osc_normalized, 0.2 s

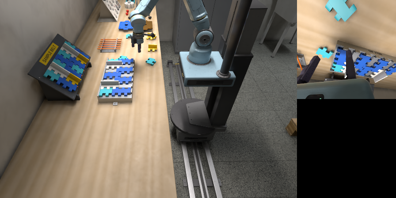R 471 82 120, 0 0 -100, -53 85 0, 72. Base. Camera 407 1194 738, 1 -73 -68, -100 0 -1

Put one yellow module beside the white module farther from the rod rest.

[-0.139, -0.311, 0.000, 0.005, -0.005, -0.282, -1.00, 0.000, 0.000, 0.000]
